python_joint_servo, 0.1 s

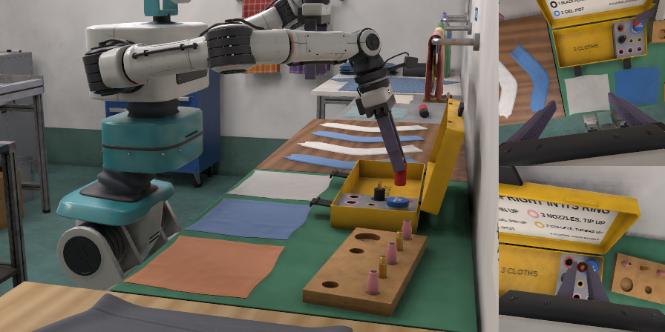R joints 101 18 -100 68 -93 76 -128, 644 -109 930, 33 -1 -94, -2 -100 0, 23. L joints 113 35 -79 97 -67 111 -112, 413 155 1092, 0 0 -100, 0 -100 0, 128. Torso joints 302. Base. Camera 740 -1544 1265, -28 93 -23, 96 28 -1
right.servo_j([1.761, 0.320, -1.738, 1.192, -1.631, 1.326, -2.232])
right.gripper.move(0.023)
left.servo_j([1.975, 0.616, -1.370, 1.690, -1.167, 1.944, -1.954])
left.gripper.move(0.128)
torso.move(0.302)
base.move(0.000, 0.000, 0.000)

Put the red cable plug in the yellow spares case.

right.servo_j([1.739, 0.231, -1.734, 1.119, -1.642, 1.306, -2.234])
right.gripper.move(0.017)
